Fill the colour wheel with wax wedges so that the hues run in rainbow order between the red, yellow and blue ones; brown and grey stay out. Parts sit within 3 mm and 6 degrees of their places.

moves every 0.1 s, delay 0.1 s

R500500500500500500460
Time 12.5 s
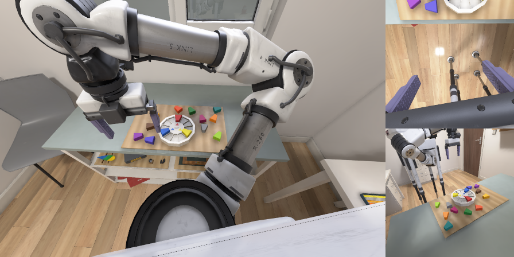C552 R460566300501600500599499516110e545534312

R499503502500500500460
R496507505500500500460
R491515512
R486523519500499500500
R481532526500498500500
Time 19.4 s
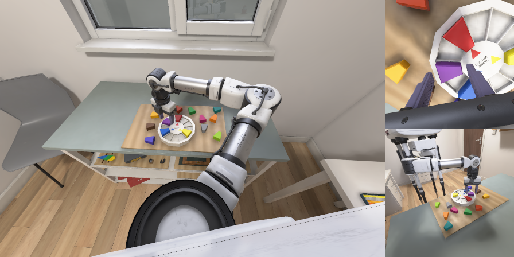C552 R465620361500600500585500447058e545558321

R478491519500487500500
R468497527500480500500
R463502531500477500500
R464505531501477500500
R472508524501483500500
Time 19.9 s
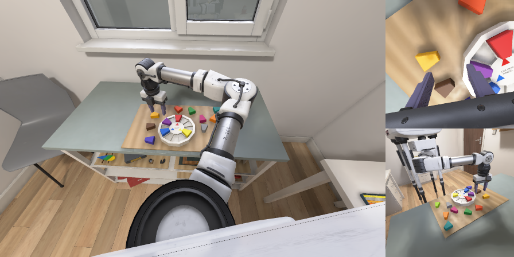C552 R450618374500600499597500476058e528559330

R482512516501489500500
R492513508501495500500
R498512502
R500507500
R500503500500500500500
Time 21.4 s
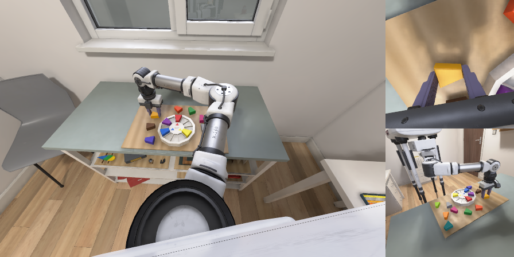C552 R445630378500600500599500487042e523565333

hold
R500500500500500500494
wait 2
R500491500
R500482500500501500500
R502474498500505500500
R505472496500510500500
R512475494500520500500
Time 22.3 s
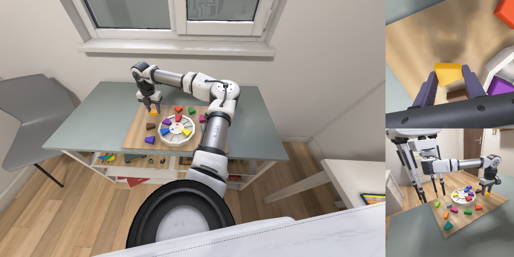C552 R446622377500600500598500482043e523562332

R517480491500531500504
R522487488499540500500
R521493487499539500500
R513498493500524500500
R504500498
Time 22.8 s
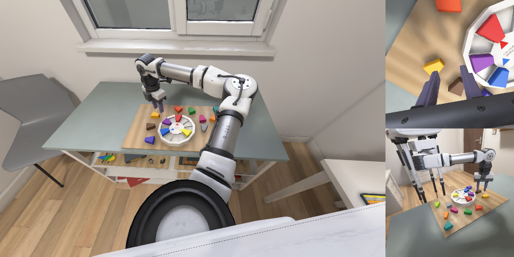C552 R455614372500600500572500431037e533555327

hold
hold
R496502502500494500521
R491506504500487500500
R483512509500475500500
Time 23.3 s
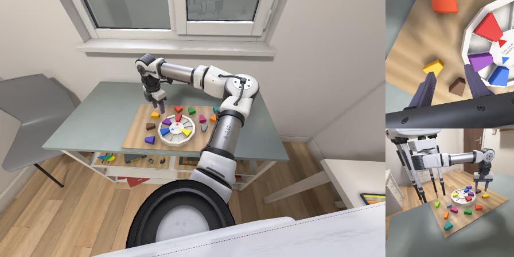C552 R453615373500600500577500436058e531556328

R478515512500466500500
R480513510500469500500
R487510506500479500500
R495510503500490500500
R498512501
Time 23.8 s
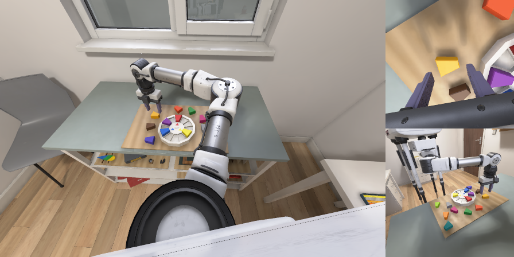C552 R446622377500600500597500474058e523561332

R500509500
R500503500
hold
hold
R500507501
R501514501
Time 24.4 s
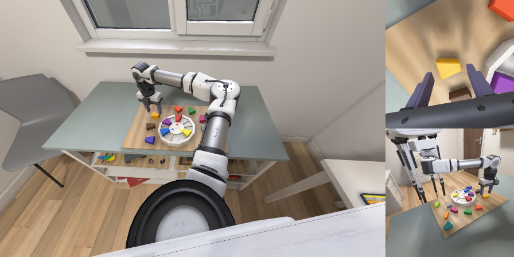C552 R446624377500600500597500474058e523562332

R500516501
R500511501501500500479
R500506500
hold
hold
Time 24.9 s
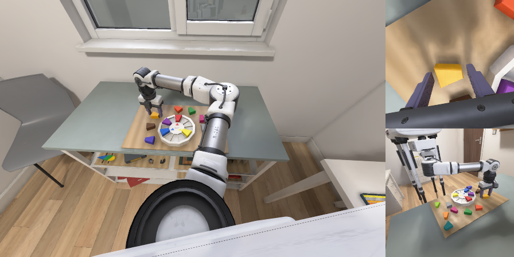C552 R446629378500600500597500474053e523565332

hold
hold
R500500500500500500494
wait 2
R500491500
R500482500500501500500
R502474498500504500500
R506472496499510500500
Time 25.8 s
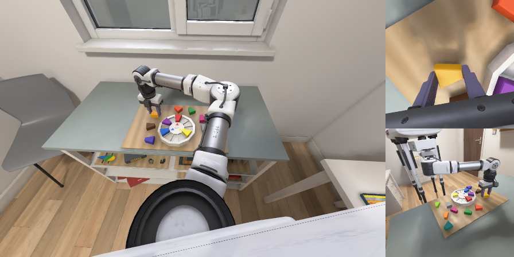C552 R446626378500600500596500474042e523563332

R512474494499520500500
R517480491500530500500
R521487488500538500500
R524493486500543500500
R525497486499545500500
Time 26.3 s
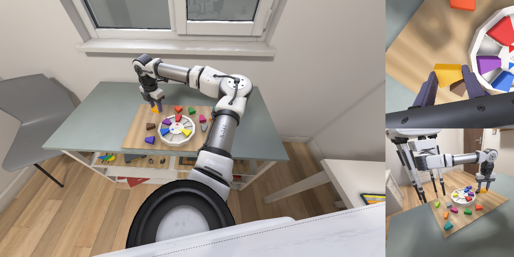C552 R454615373500600500573500432042e533555327

R525500486499545500500
R526500486500546500500
R526500485500546500500
R526500485500546500500
R525500486500546500500
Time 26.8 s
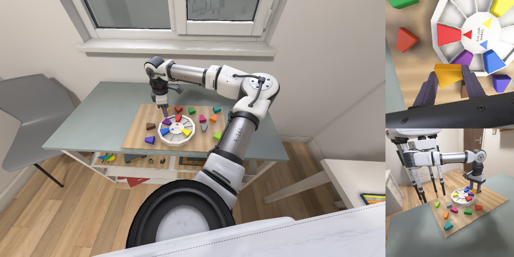C552 R467614365500600500500500400042e545549319

R525500486500546500500
R526499486499545501500
R526500486499545501500
R526500486500546500500
R525500485500546500500e520501480
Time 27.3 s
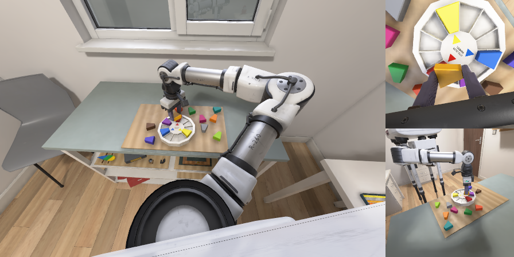C552 R480614358500600500428500431042e555543308

R525500486499545500500e522507480
R523501488499541500500e518503481
R520502489499536499500
R514504492500526500500
R509506495500516500500
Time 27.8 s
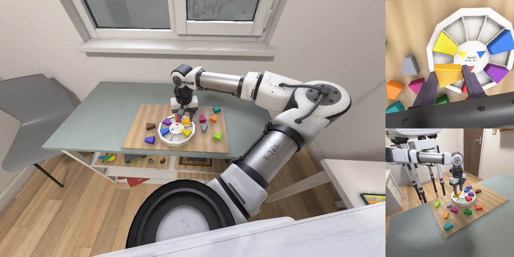C552 R491615352500600500400500496042e563543298

R504506498500507500500
R501505499
R500503500
hold
hold
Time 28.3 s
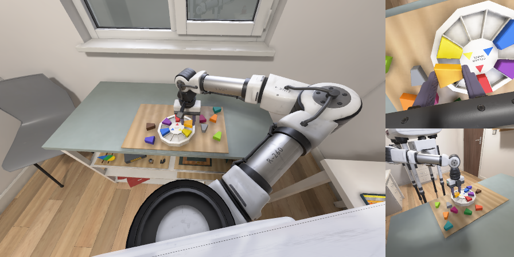C552 R493617351500600500400500505042e564543298

R500504499
R500508499500501500500
R500513499
R500515499
R500515499
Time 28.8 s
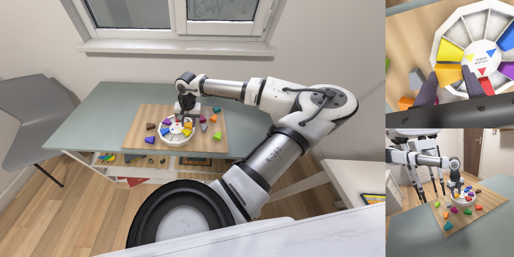C552 R493622350500600500400500506042e564545298

R500512500500500500516
hold
hold
R500500500
hold
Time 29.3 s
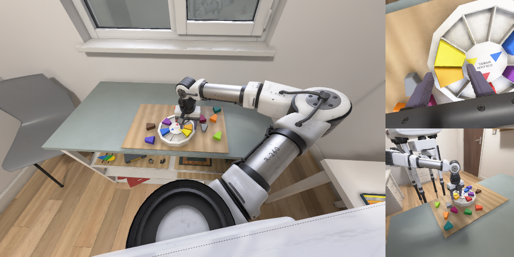C552 R493625350500600500400500506058e564547299

hold
R500491500
R501483501
R504481504500499500500
R509485508500498500500
R518491517500497500500
